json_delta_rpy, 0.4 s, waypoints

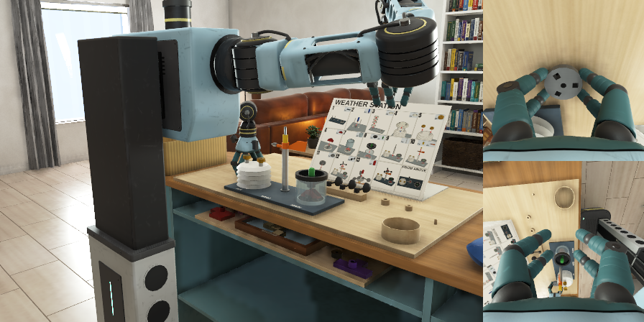R 384 -350 1188, -1 0 -100, -100 6 1, 34, tips 19 -25 131, 19 25 131, -19 24 131, -19 -25 131. L 490 235 887, 0 1 -100, 100 -7 0, 43, tips 19 29 131, 19 -30 131, -19 -29 131, -19 30 131. Base. Camera -542 -847 1292, 66 71 -23, 73 -68 -2

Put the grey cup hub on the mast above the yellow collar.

{"right": {"position": {"x": -0.1, "y": 0.2, "z": 0.1}, "thumb": {"thumb_x": 0.0, "thumb_y": 0.0, "thumb_z": -0.7}, "index": {"index_x": 0.0, "index_y": -0.5, "index_z": -0.4}, "middle": {"middle_x": 0.0, "middle_y": 0.3, "middle_z": 0.1}, "ring": {"ring_x": 0.0, "ring_y": 0.2, "ring_z": 0.1}}, "left": {"position": {"x": -12.7, "y": -4.5, "z": 42.6}, "rotation": {"roll": 0.0, "pitch": 0.1, "yaw": -5.7}, "grip": 0.22, "thumb": {"thumb_x": 0.4, "thumb_y": -18.5, "thumb_z": -5.7}, "index": {"index_x": 0.0, "index_y": 27.5, "index_z": -9.4}, "middle": {"middle_x": 0.0, "middle_y": 27.6, "middle_z": -9.3}, "ring": {"ring_x": 0.0, "ring_y": -25.6, "ring_z": -8.5}}, "base": {"forward": 0.1, "left": 0.0, "turn_left": 0.0}}
